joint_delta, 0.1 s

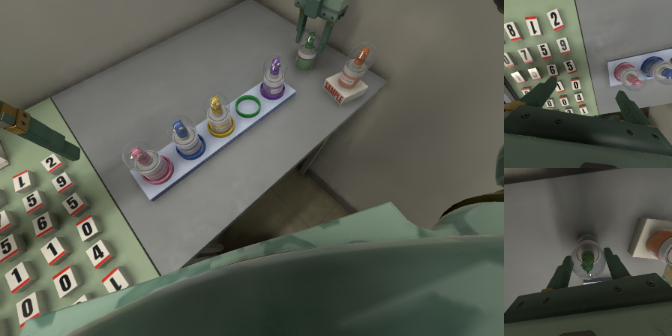R joints 116 40 -105 69 132 -102 117, 639 -315 870, 0 0 -100, -84 -54 0, 58. L joints 104 63 -63 134 160 -139 127, 388 255 963, 1 0 -100, 1 -100 0, 110. Torso joints 186. Base. Camera 193 -16 1194, 38 -12 -92, -29 -96 0

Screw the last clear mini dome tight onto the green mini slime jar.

R522492445500516540762491 L501499499498501499500500 B500500500
